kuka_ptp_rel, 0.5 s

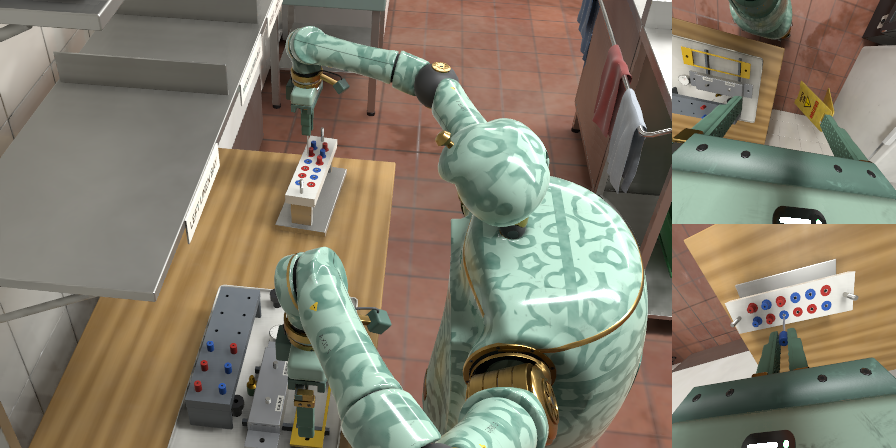R joints 101 75 -88 66 128 -119 37, 448 -608 206, 0 0 -100, 10 100 0, 12. L joints 157 53 -120 126 164 -108 98, 323 230 352, 0 1 -100, 0 100 1, 110. Torso joints 354. Base. Camera 233 870 1221, 7 -75 -66, -99 -11 2

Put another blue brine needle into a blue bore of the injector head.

R: PTP_REL {A1 -2.93, A2 0.31, A3 -0.09, A4 0.31, A5 -1.90, A6 4.40, A7 -2.35}
R: GRIP(9.3)
